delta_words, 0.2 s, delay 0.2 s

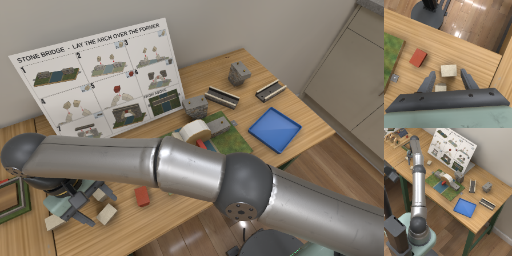R -207 545 126, 29 94 -18, -55 1 -83, 62. Camera 598, 3 82 56, 100 -3 0

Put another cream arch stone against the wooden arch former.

R left 1 down 2 near 2 cw 1
